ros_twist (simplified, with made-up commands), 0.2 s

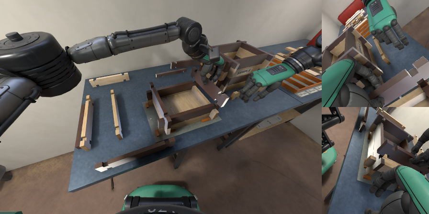R 454 -359 112, -1 1 -100, -3 100 1, 28, tips 15 25 124, 23 68 125, 7 68 126, -10 40 65, -21 39 59. L 514 -192 152, 4 -11 -99, -33 94 -12, 9, tips 15 -34 124, 23 -57 125, 6 -57 125, -10 -40 60, -20 -38 54. Base. Head 0 41. Camera 147 0 421, 65 0 -76, 0 -100 0

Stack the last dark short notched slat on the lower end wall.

right_twist: {linear: {x: 0.000, y: 0.000, z: 0.000}, angular: {x: 0.00, y: 0.00, z: 0.00}}
right_gripper: {position: 0.028}
right_thumb: {thumb_x: 0.000, thumb_y: 0.000, thumb_z: 0.000}
right_index: {index_x: 0.000, index_y: 0.000, index_z: 0.000}
right_middle: {middle_x: 0.000, middle_y: 0.000, middle_z: 0.000}
right_ring: {ring_x: 0.000, ring_y: 0.000, ring_z: 0.000}
right_little: {little_x: 0.000, little_y: 0.000, little_z: 0.000}
left_twist: {linear: {x: -0.007, y: 0.005, z: -0.029}, angular: {x: 0.00, y: 0.00, z: -0.07}}
left_gripper: {position: 0.000}
left_thumb: {thumb_x: 0.000, thumb_y: 0.000, thumb_z: 0.000}
left_index: {index_x: 0.000, index_y: 0.000, index_z: 0.000}
left_middle: {middle_x: 0.000, middle_y: 0.000, middle_z: 0.000}
left_ring: {ring_x: 0.000, ring_y: 0.000, ring_z: 0.000}
left_little: {little_x: 0.000, little_y: 0.000, little_z: 0.000}
cmd_vel: {linear: {x: 0.000, y: 0.000}, angular: {z: 0.00}}
head: {pan: 0.00, tilt: 0.00}
